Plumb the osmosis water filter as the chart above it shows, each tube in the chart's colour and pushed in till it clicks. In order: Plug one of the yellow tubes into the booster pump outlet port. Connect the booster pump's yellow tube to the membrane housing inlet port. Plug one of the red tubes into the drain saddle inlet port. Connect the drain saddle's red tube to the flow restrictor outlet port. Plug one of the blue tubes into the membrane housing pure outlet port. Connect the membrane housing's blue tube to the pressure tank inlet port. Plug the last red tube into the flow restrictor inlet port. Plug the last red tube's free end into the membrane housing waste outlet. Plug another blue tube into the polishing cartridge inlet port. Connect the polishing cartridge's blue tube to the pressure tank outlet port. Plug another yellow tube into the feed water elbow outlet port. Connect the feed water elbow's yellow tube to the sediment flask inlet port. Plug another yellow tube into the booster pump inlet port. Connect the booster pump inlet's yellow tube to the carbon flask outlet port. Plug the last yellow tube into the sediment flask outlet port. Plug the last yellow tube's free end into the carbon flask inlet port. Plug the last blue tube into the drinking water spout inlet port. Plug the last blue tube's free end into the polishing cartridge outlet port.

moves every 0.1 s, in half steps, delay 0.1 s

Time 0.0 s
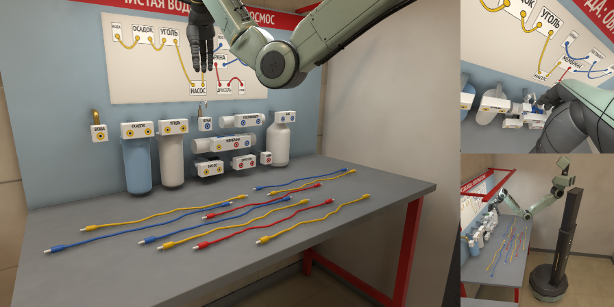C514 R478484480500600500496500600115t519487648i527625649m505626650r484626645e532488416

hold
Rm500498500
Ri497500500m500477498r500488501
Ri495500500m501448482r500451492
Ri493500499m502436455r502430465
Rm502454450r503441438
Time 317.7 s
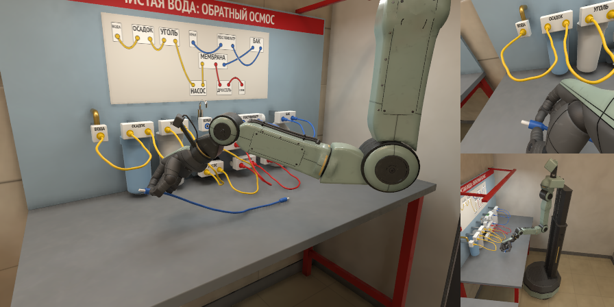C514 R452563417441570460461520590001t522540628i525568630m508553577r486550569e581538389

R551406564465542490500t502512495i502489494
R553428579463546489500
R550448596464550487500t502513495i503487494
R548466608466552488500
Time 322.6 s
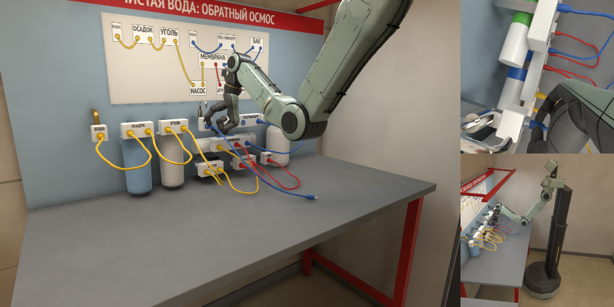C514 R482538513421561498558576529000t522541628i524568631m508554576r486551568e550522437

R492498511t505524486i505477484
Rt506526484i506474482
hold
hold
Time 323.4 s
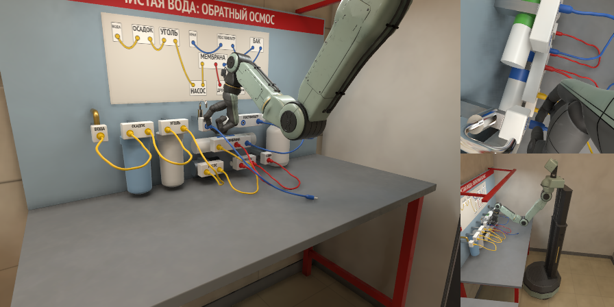C514 R482538513421561499558576529000t521541629i524568631m508554576r486551568e550522437

R503500495t500499500
R506502489i500500499
R504504484t500496499i500503499
R499508481t500496500i499507500m500499505r500498504
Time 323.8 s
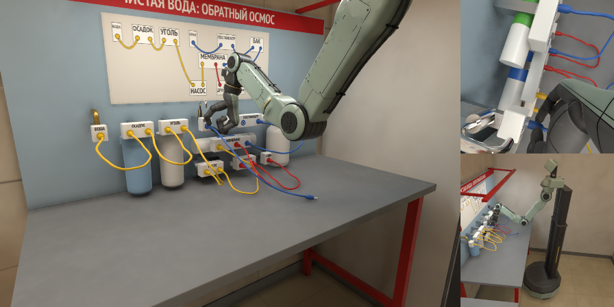C514 R483539512421561499558576529003t521540629i524570631m508554576r486551568e551522436

R498506487t501497500i499507500m500498508r500497507
Rt501500501i500503500m500498509r500497508
Rm500500507r500499507
R500500500t500501500i500499500m500501505r500500505
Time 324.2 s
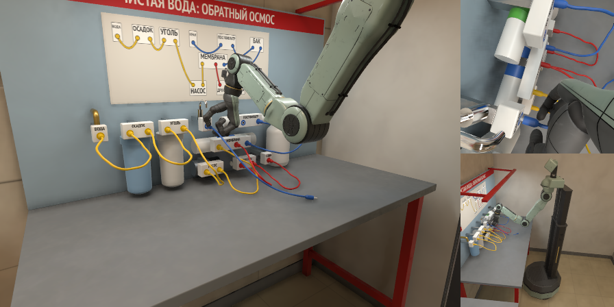C514 R483540510421561499558576529009t522536628i523576631m508551584r486548574e552524434

Rm500501503
hold
R501500498t500501500i500498500m500500501r500500501
Rt500504500i500495500
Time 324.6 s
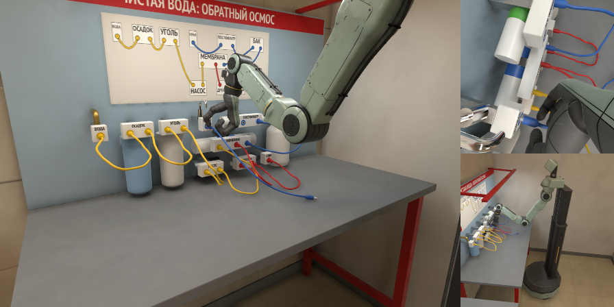C514 R483540510421561498558576529008t522537629i524576631m508552589r486548579e552524434

hold
Ri500495500
Rt500502500i500495500
Rt500502500i500495500
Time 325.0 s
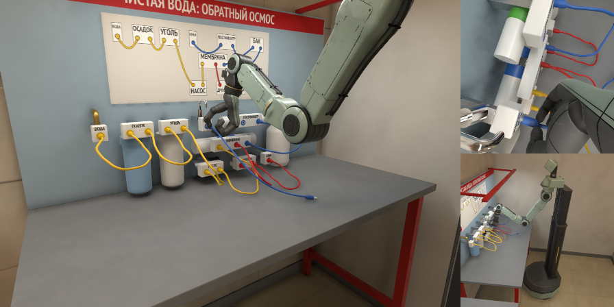C514 R483540510421561498558576529001t522541629i524569631m508552589r486548580e552524434

Rt500503500i500498500
Rt500504500i500500499
Rt501505498i501494497r500500499
Rt502514492i503484491m500500497r500500497
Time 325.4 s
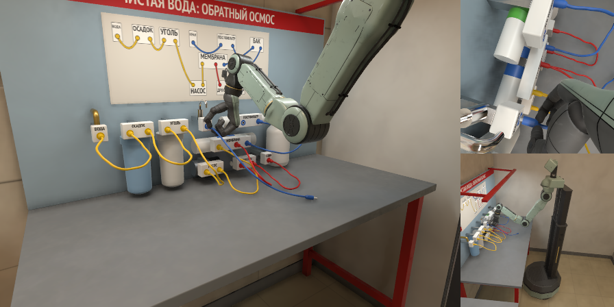C514 R483540510421561498558576529000t522543629i524569631m508552589r486548580e552524434

Rt504523485i506476484m500500496r500500496
Rt504525484i505475482r500500496
Rm500500496r500500496
Rm500500496r500500497
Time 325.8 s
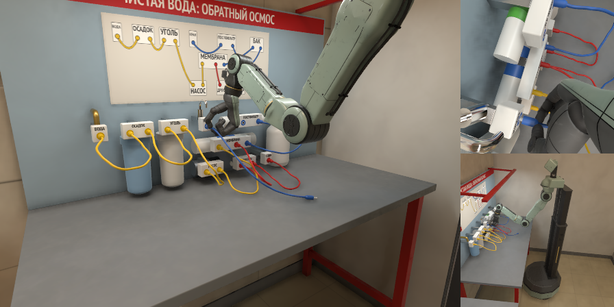C514 R483540510421561498558576529000t522545628i525566630m508552585r486548575e552524434

R497496501m500500496r500501497
R493494508m500500496r500501497
R490494515m500500496r500501497
R487494520
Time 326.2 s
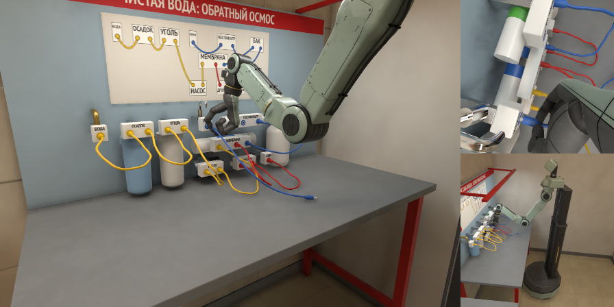C514 R483540510421561498558576528000t522545628i525566630m508552580r486549571e551523434

R482492524i506475483m500501497r500501497
R480492528
R482494524
R484494525m500501499r500502499
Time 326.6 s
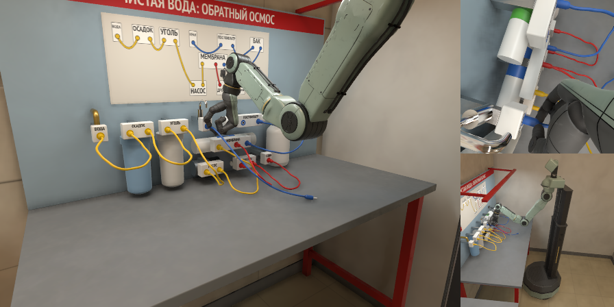C514 R482539511421561498559576528000t521545627i525567630m508553576r486550568e550522436

R484494525
R490496515
R496498503
R497498501
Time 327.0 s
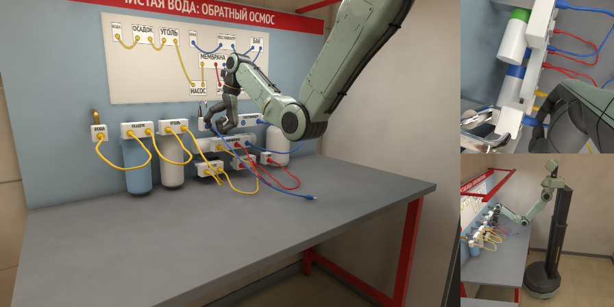C514 R482539511421561499558576528000t521545628i525567630m508554576r486552567e550522436

hold
R498498504
hold
hold
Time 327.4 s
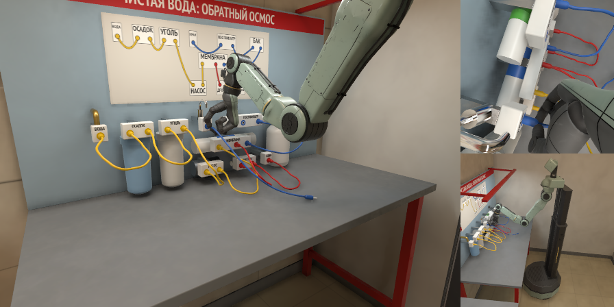C514 R482539511421561499558576528000t521545628i525566630m508554576r486552567e551523435

R499500502t504517490i504483489m500499503r500499503
R501500498t502502498i501498497m500498509r500497508
Rt501492502i499510500m500499508r500498507
R504498497t500490502i498511500m500500506r500497508
